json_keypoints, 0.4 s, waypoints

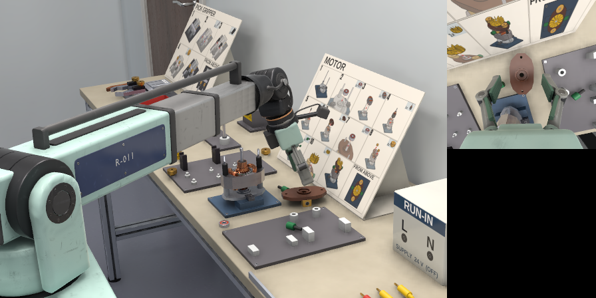R 711 389 63, 31 -8 -95, -24 -97 0, 76. Base. Camera -27 -997 729, 34 87 -36, 92 -39 -6
{"arm": {"points": [673.6, 398.6, 176.8, 722.4, 435.5, 63.0, 699.0, 342.6, 63.2]}, "base": [0.0, 0.0, 0.000]}

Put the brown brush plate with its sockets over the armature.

{"arm": {"points": [678.5, 396.8, 129.4, 725.9, 433.9, 15.0, 702.1, 341.0, 15.2]}, "base": [0.0, 0.2, 0.000]}
